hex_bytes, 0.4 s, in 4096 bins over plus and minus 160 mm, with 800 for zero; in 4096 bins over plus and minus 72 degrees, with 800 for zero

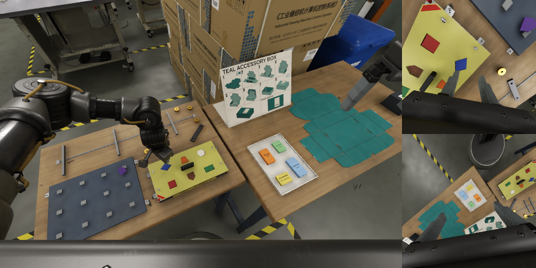R 362 259 261, 0 100 0, -100 0 0, 110. L -166 669 355, -6 99 10, -77 -11 63, 44. Base. Head 0 54. Camera 743, 0 81 58, 100 0 0

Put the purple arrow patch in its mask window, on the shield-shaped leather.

800800800800800800000BCFB6686376A7A254B8F7800800800800800
